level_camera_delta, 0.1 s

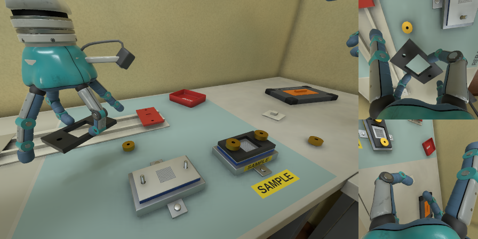R 301 23 301, -56 64 53, 50 -24 83, 31, tips 0 -23 112, 96 0 108, 0 22 111, -95 0 110. L -163 138 222, 0 100 -1, 89 -1 -46, 49, tips 0 31 113, 85 0 118, 0 -31 112, -76 0 122. Base. Head -6 29. Camera 220, 0 48 88, 100 0 0

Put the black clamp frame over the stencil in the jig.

R500500500500500500501t500500500i500500500m500501500r498500498 L528500488500518500485t500495498i500500500m500508497r500500500 B500500500
